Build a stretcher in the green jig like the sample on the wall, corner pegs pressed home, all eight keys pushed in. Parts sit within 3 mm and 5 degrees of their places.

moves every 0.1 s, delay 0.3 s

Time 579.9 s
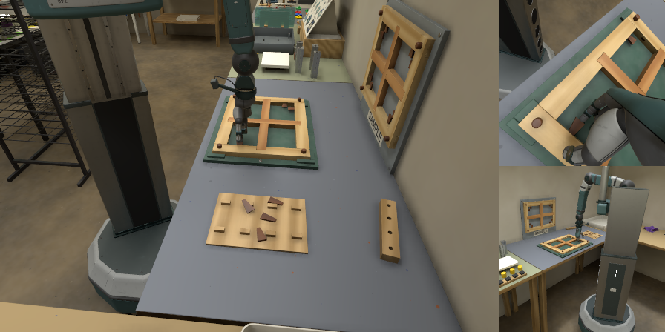C538 R493630450495580440507560580030t515517624i515580625m506544574e476485459

R500500496i501491500
Ri501489500
Ri501488500
Ri501487500
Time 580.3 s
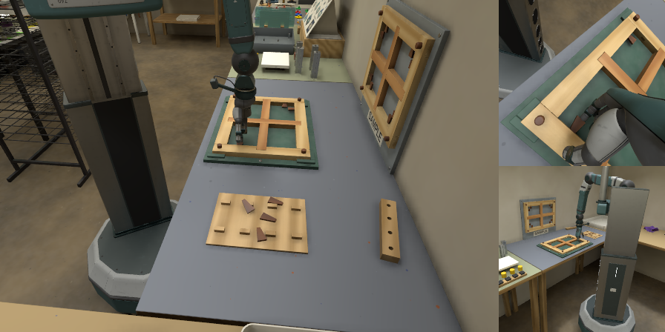C538 R493629449495580440507560580032t515517624i514583625m506544574e476484458

R499500497i502486500
Ri502486499
Ri502485499
Ri502484498
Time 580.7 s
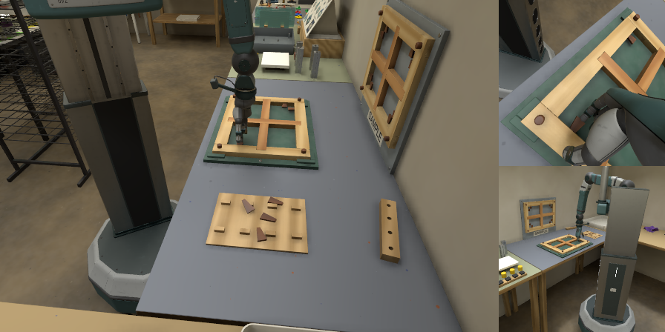C538 R493629449495580440507560580031t515517624i514582626m506544574e476484458

R499501495
Ri501484498
R499500495i501483498
Ri502482498
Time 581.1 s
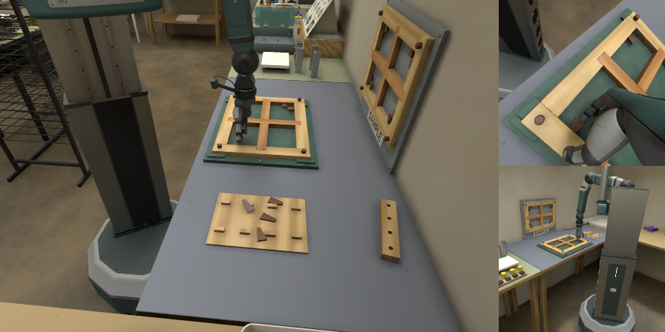C538 R493629449495580440507560579030t515517624i515581626m506544574e476484458

Ri502481497
hold
R499500499500499500500i502480497
R500498508500497500500i502480497
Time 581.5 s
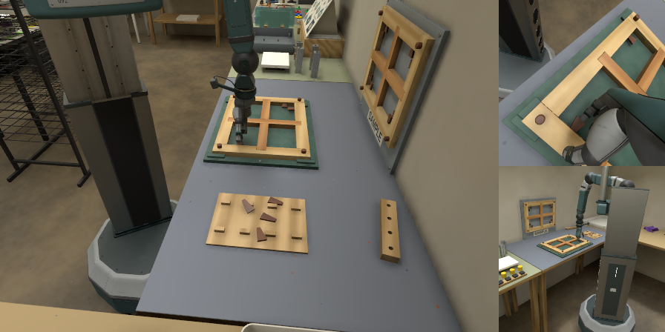C538 R493629449495580440507560579030t515517624i515581626m506544574e476484458

R500492513500496500500i502481497
R500483512500496500500
R500481509i499508502
R500488504i499514503
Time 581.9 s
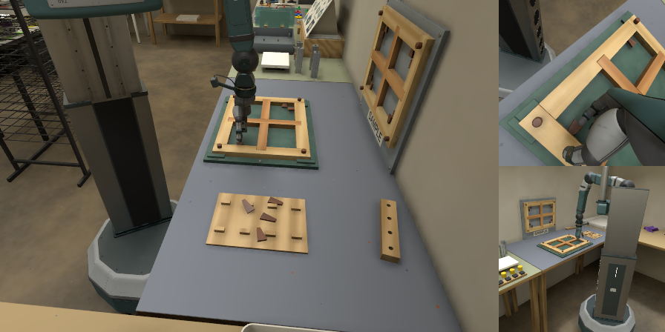C538 R493628451496580440505560580023t515517624i516566624m506544574e476484460

R499497501i499514502
hold
Ri499504500
Rt500499500i500503500
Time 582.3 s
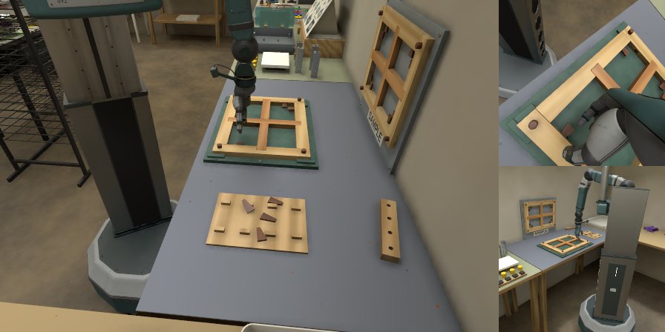C538 R493622454498580440503560580026t515517624i516573625m506544574e475478463

Rt500494501i500509501
Rt500484501i500518501
Rt500476500i500524499
Rt500477498i500521497
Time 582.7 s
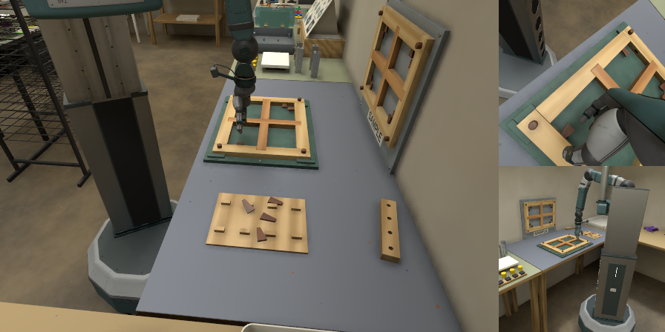C538 R493623454498580440503560580031t515516624i515579625m506544574e475478463

hold
Rt500493498i500505499
hold
hold
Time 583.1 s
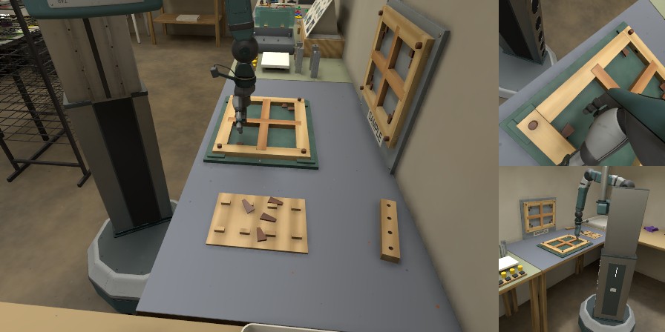C538 R493623454498580440503560580069t515491624i515605624m506544574e475478463

hold
R492490494500504499500t500515501i500491501
R482482487500509498500t500517499i500487501
R467486477500518497500t500515497i500487500
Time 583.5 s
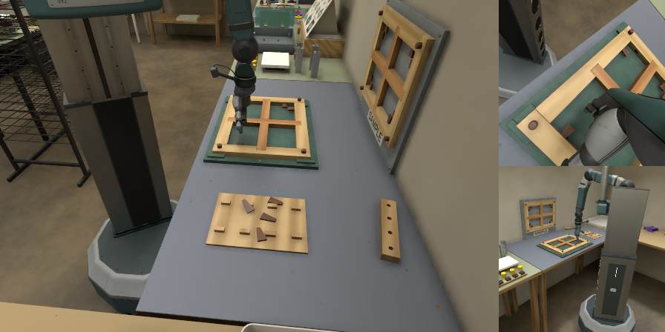C538 R493623454498580440503560580071t515488623i515604624m506544574e475478463

R455495469500526495500t500510492i500488491
R450499466500530494500t501512484i501487483
R450499466501531494500t501511486i501489484
R451500467501531495500t501511490i501491490
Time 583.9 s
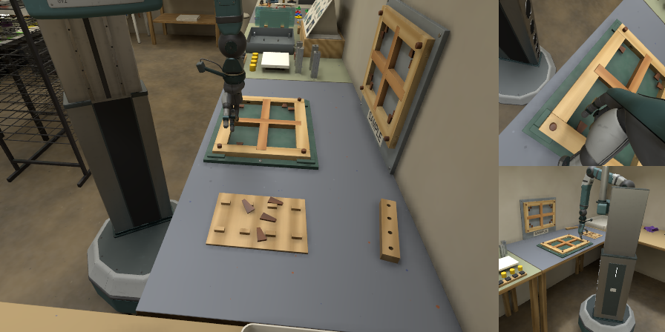C538 R480618446487580442525559576045t515506621i515588624m506544574e472471455

R453500468500531495500t499505498i499499500
R456500469500531495500t501513496i502488496m500500498
R458500470500531495500t501503499i501495499m500500501
R459500471500531495500i501497499m500500501
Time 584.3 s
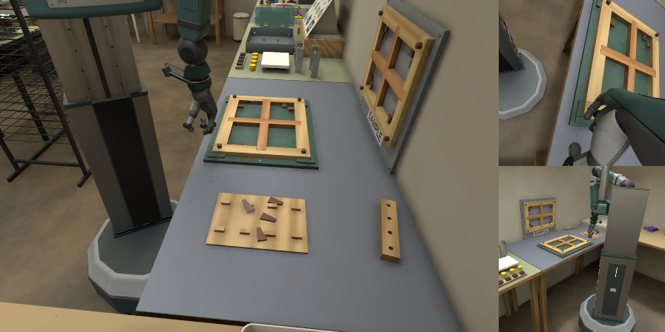C538 R458618434469582452561555556025t516519607i516575608m506544574e468470437

R460500472500531495500t500498501i500502501
R461500473500532495500t499505499i501491497m500500498
R463500473499531495500t499500500i499500500m500499500
R463499474499531496500m500500501
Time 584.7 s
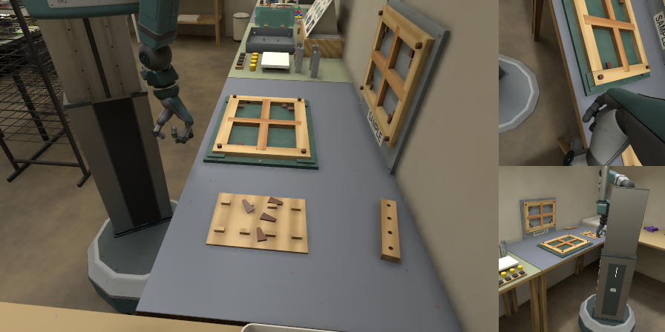C538 R442618425458585467582551526019t517523606i517570607m506544574e462472421

R463499475499531496500t500497501i499505502m500500501
R463500475498531496500
R463500475498531495500
R463500476498532496500
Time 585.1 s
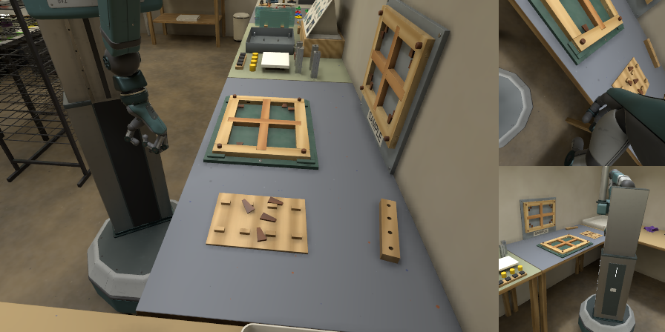C538 R425618414453588490587544480018t516524606i517570607m506543575e442475398

R462500476498531496500
R462500476497531496500
R461500475496531495500
R460500474496531495500
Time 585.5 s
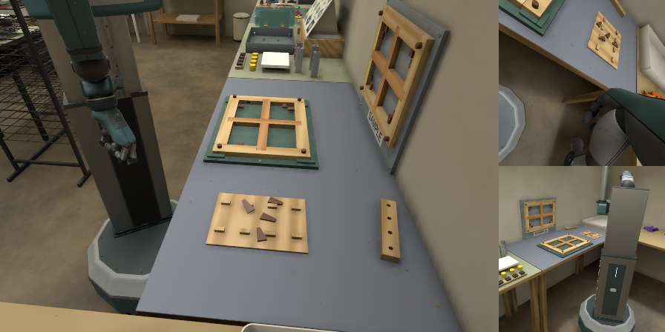C538 R410618406459591509571538441019t516523606i517570608m506544574e419476385

R458499474496531495500
R456499474495531495500
R454500472495531495500
R453500471494530495500
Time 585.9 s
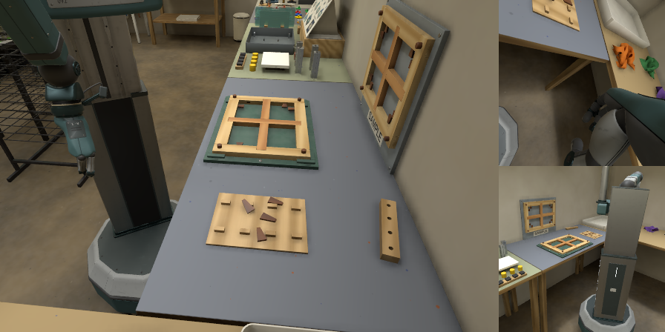C538 R394618396473594520539530413019t516523606i517570608m506544574e395476380

R451500470493530495500
R448500469493530495500
R446500467492530495500
R445500466491528495500
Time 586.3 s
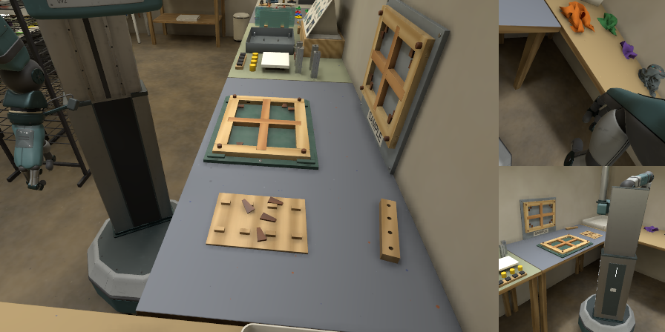C538 R375618384490597520497520402019t516523606i517570608m506544574e373475382

R445500466491527495500
R445500467491525495500
R445500467490524495500
R445500467490523495500
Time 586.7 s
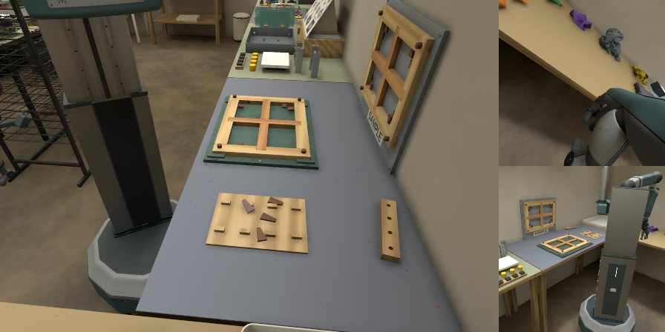C538 R353618370505599509458510410019t516523606i517570608m506544574e357475388

R446501467490522495500
R450507469490519495500
R457515473491516496500
R472523483494510498500
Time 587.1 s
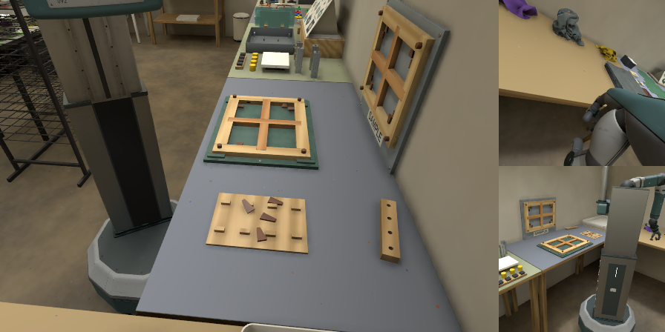C538 R329618355513599491430503429019t516523606i517570608m506544574e346479392

R488525494
R498517499
R500506500499500501500
hold
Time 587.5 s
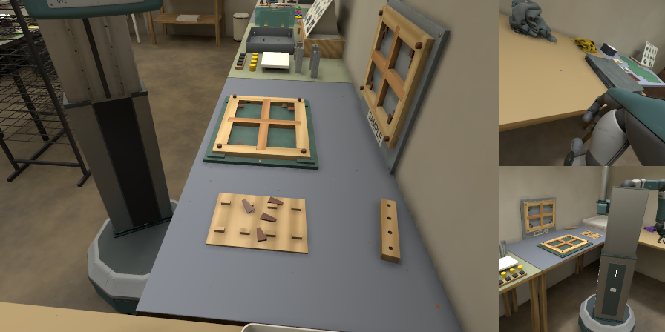C538 R317627347515597481419501441019t516523606i517570608m506544574e342490394

R500500501500500500500
hold
hold
B499500504
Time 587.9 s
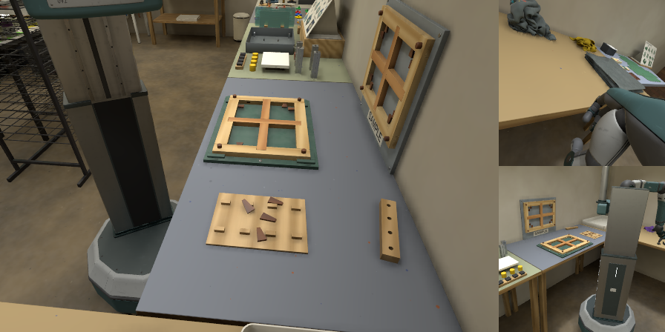C538 R317628347515597480419500441019t516523606i517570608m506544574e342492394

B497500510
B495500518
B493500526
R501500500 B491500533
B490500540
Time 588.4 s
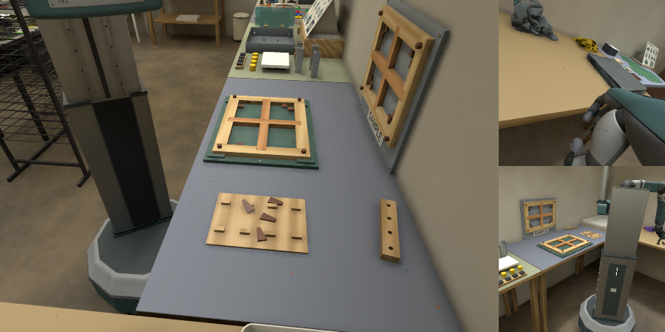C538 R320628347515597481421500439019t516523606i517570608m506544574e343492394

B488499546
R501500500 B486499553
B484499558
B483499563
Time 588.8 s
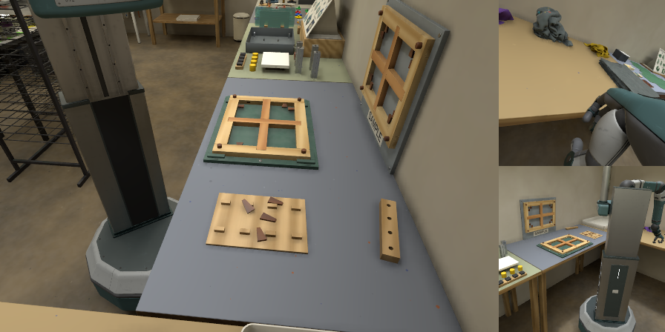C538 R333628344517597482429500430019t516523606i517570608m506544574e351492393

B482499568
B481499572
B480498576
B479498580
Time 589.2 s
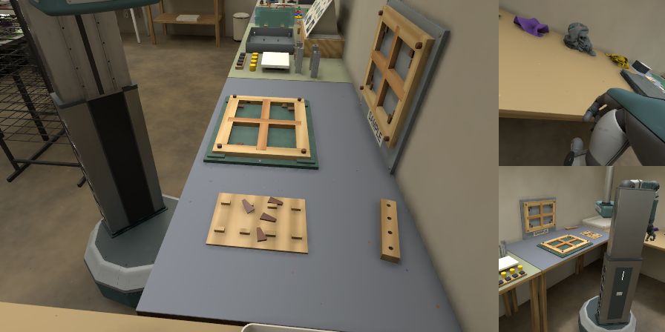C538 R355628343520597486443500418019t516523606i517570608m506544574e364492394

R501499500 B478498582
B478498582
B477498584
B477498584
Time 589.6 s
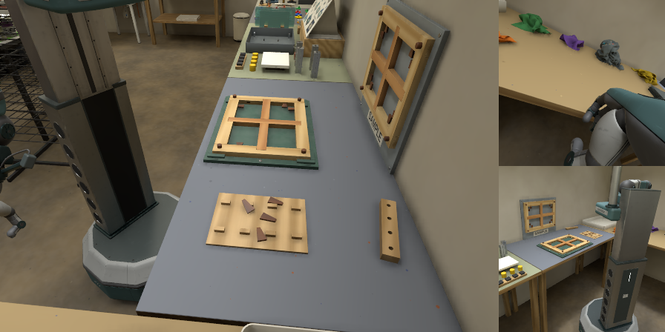C538 R383628347523597491464500407019t516523606i517570608m506544574e379492399

B477498584
B478498584
B478498583
B479498581
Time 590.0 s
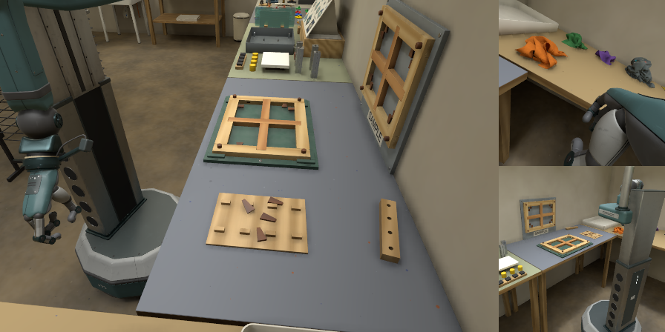C538 R410628359525597497488500401019t516523606i517570608m506544574e393492408

B479498578
B480498574
B481498570
R500500500 B483498566
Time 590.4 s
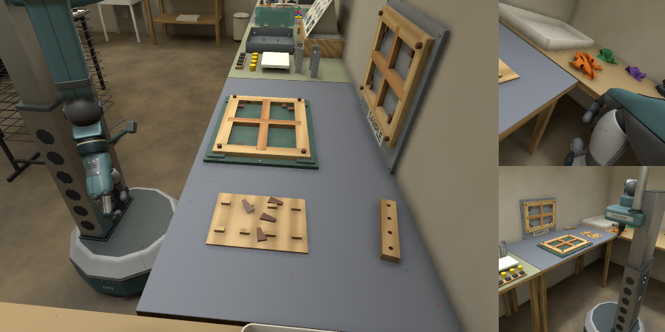C538 R433628377525597503513500401019t516523606i517570608m506544574e404492420

B484498561
B485498555
R500500500 B487499549
B489499542
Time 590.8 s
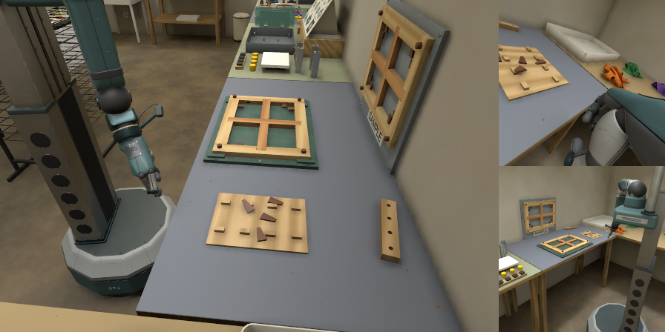C538 R446628393524597508530500405019t516523606i517570608m506544574e410492429

B490499537
B492499531
R500500499 B494499523
B496499516
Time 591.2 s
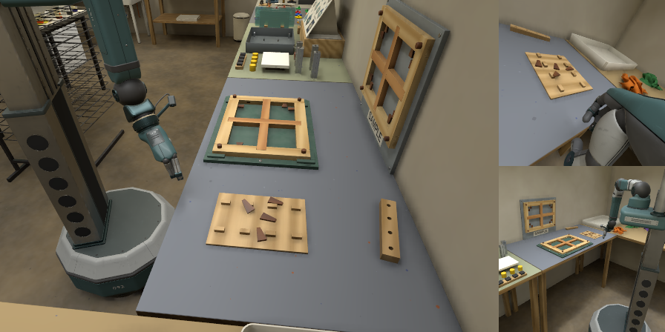C538 R455628408522597511544500410019t516523606i517570608m506544574e414492440

R500501499 B498499509
B503499501
B511499495
B521499489
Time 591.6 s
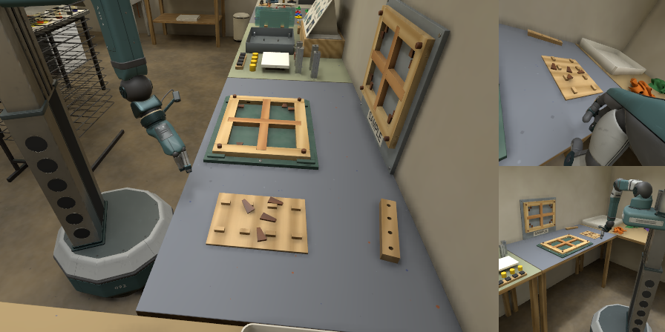C538 R457628413521597512549500413019t516523606i517570608m506544574e415492443

B531499486
R501500501 B541499482
B549499477
B556498471
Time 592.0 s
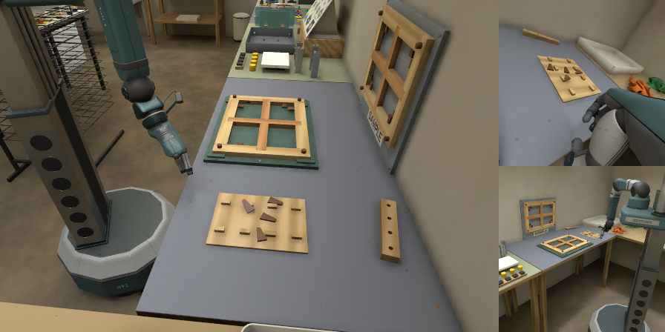C538 R461628410522597511544500410019t516523606i517570608m506544574e420492442

R500501499 B561498466
B566498464
B568498463
B569498461
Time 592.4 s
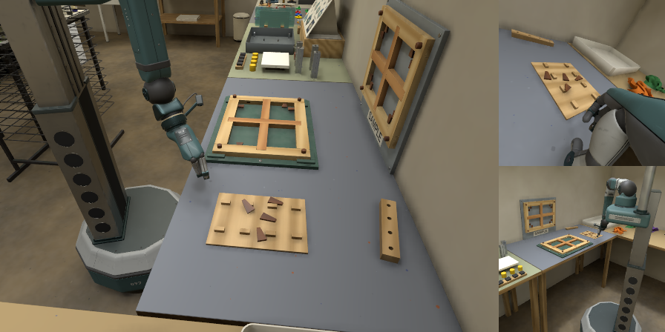C538 R474628404523597509536500407019t516523606i517570608m506544574e436492440

B568498460
B566498461
B561499463
B556499467
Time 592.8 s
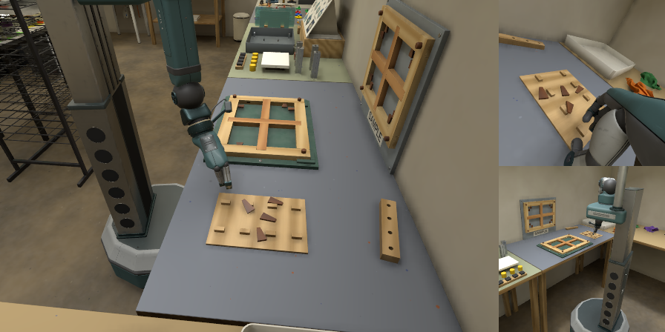C538 R490628395524597506524500403019t516523606i517570608m506544574e457492436

B549499470
B541499474
B532500480
B523500487
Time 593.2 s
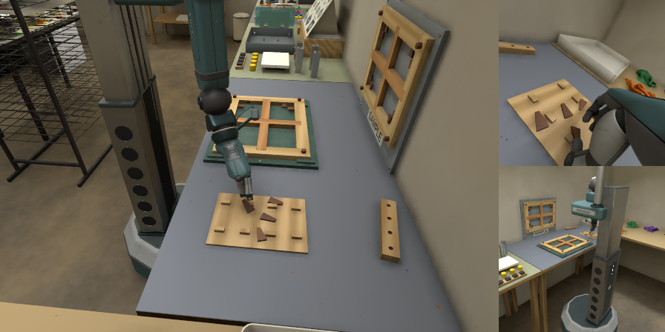C538 R503628386524597503514500401019t516523606i517570608m506544574e474492430

R500499501 B512500492
hold
hold
hold
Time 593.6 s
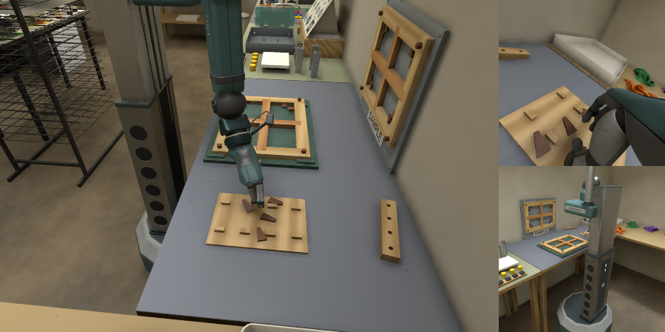C538 R509629382524597502510500400019t516523606i517570608m506544574e481492427

hold
hold
hold
hold
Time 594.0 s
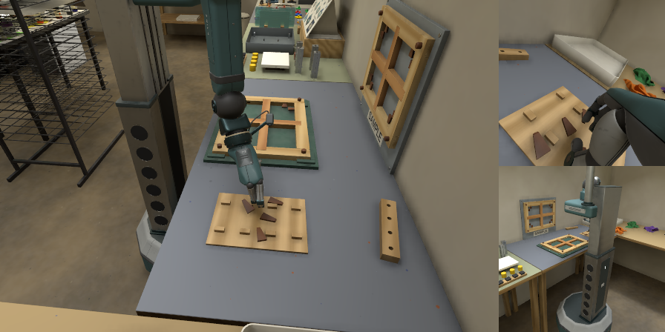C538 R508628382524597502509500400019t516523606i517570608m506544574e481492427

R505509493
R511517487
R512519486500500499500
R509516488
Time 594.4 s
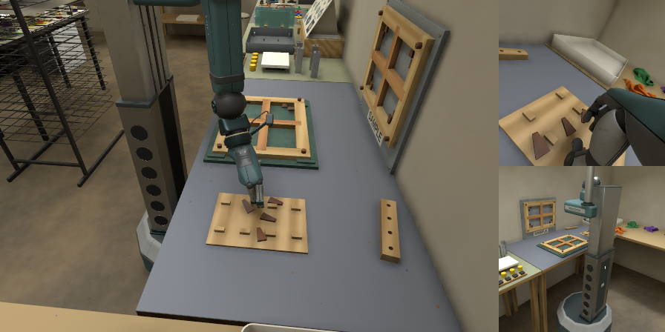C538 R508630381525597502509500400019t516523606i517570608m506544574e481494427

R504509493
R502503497
hold
hold
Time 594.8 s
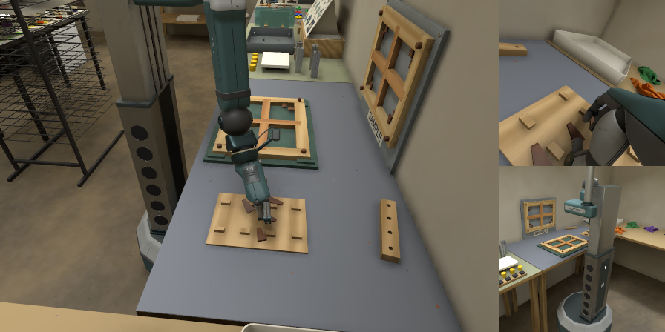C538 R512636376525597503509500400019t516523606i517570608m506544574e482502428

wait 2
R500503501
R500507501
R500510501
R500511501
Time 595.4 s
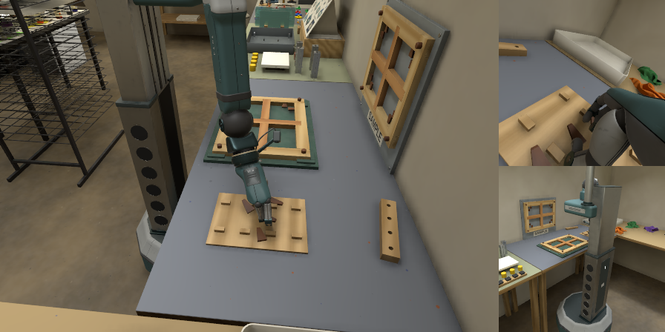C538 R512636376525597502509500400019t516523606i517570608m506544574e482503428

R500507500
hold
hold
Rt501505500i501495500
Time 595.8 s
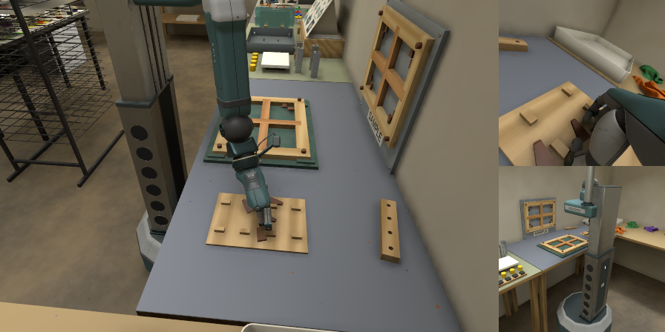C538 R512641376526597502509500400019t516523606i517570608m506544574e482507428

hold
Ri501495500
Ri500495500
Rt500501500i500495500
Rt500497500i501495500
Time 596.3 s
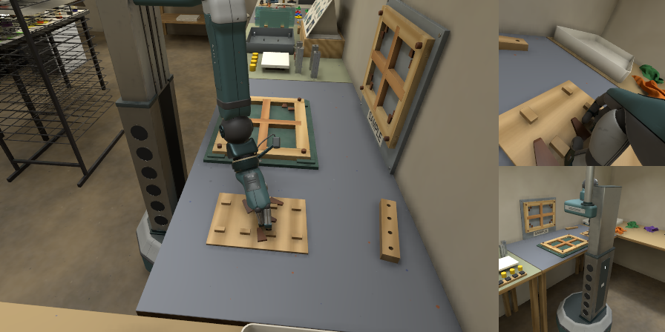C538 R512641376526597502509500400013t517527606i518566608m506543574e482507428

Ri501495500
Ri501495500
Ri500495500
Ri500495500
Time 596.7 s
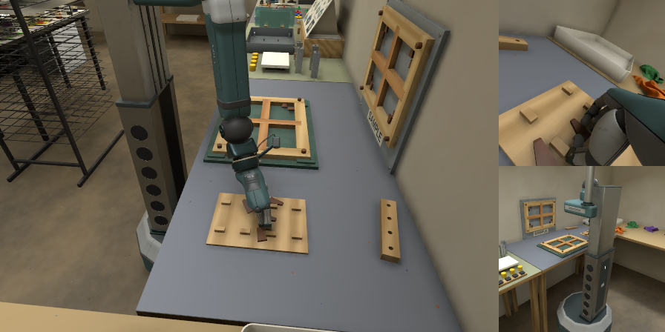C538 R512641376526597502509500400010t517527606i518561608m506543574e482507428

Ri500495500
Ri500499500
Rt500503499i500499498m500500499
Rt501506498i501497497m500500497
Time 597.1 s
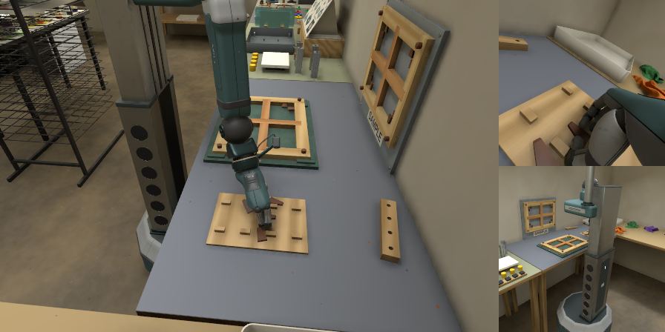C538 R512641376526597502509500400009t517525606i519555608m506543574e482507428

Rt501506498i501496497
Rt500503499i501496498m500500497
Rt499501499i500496498m500500497
R500501500t499499499i500497498m500500497
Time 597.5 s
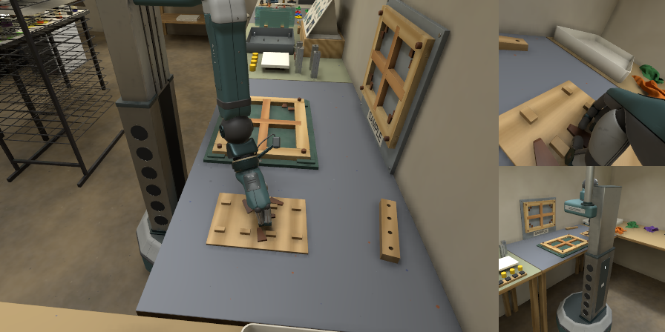C538 R512641376526597502509500400007t517528606i519556608m506543572e482507428

Rm500500497
Rm500500497
hold
hold
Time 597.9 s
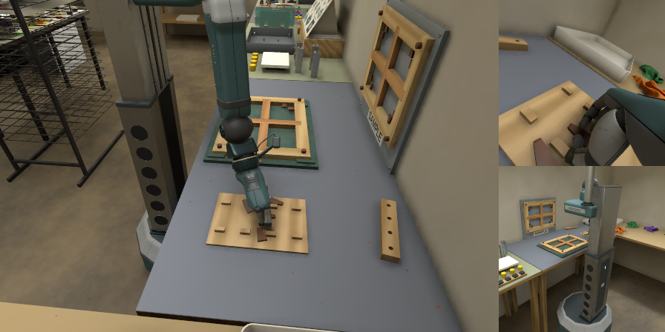C538 R512641376526597502509500400007t517527606i519555607m506544568e482507428

hold
Rt500502500
R500498500
R500493500
R500487500
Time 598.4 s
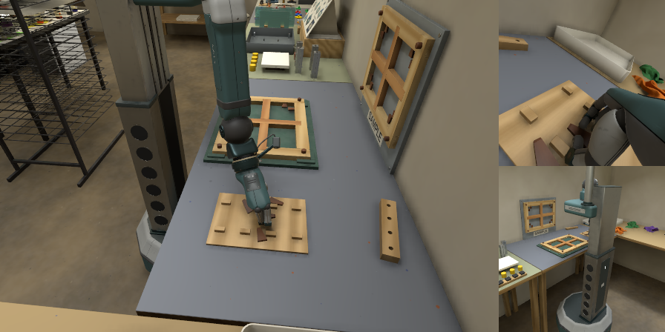C538 R512641376526597502509500400007t517527606i519555607m506544566e482507428

R500482500
R500483500
hold
hold
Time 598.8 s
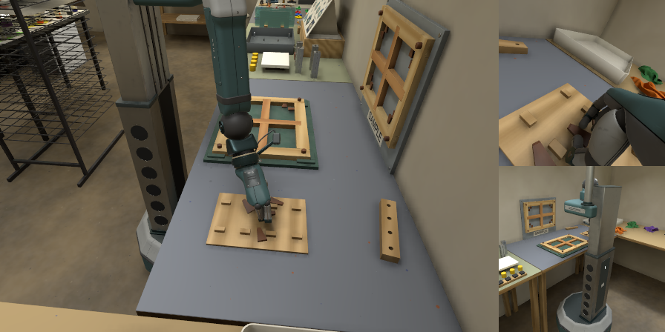C538 R512636376526597502509500400007t517528607i519556607m506544566e482502428

hold
R503495511500498501500
R506491526500495501500
R510493542499492501500
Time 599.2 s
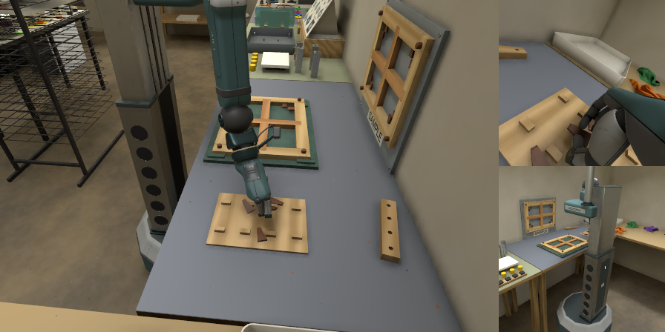C538 R512634376525597502509500400007t517528607i519556607m506544566e482500428

R514497554499490501500
R515499560500488502500t500502498i501497499
R515499561500487502500i501496499m500501499
R515500561500487502500t500503498m500501498
